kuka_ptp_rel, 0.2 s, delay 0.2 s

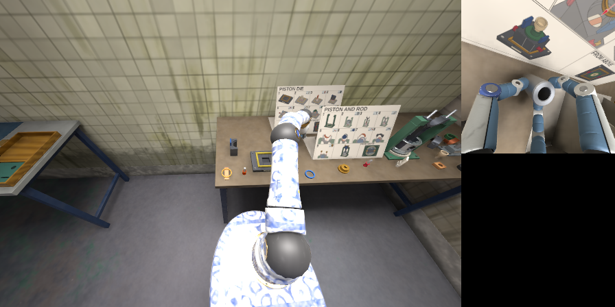R joints 9 71 -41 55 -134 -35 -126, 714 -362 59, 40 -35 -85, -25 -93 26, 34, tips 0 -26 146, 24 13 146, -19 11 146. Torso joints 573. Base. Camera 16 144 752, 63 -5 -77, -8 -100 0

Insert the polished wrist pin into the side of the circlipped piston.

PTP_REL {A1 -1.42, A2 -4.71, A3 0.55, A4 6.57, A5 0.19, A6 1.38, A7 -3.05}
GRIP(18.9)
